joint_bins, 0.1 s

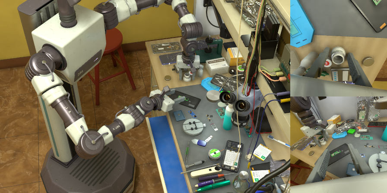R joints 55 17 -84 103 -14 -18 -121, 460 219 100, 24 92 -32, 97 -25 0, 54. L joints 96 71 -118 110 -69 -6 71, 389 422 6, 0 0 -100, -84 -54 0, 54. Torso joints 645. Camera 1129 -978 1499, -41 57 -72, 82 57 -2

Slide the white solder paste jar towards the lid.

128 128 128 128 128 128 128 132 128 128 128 128 128 128 127 81 128
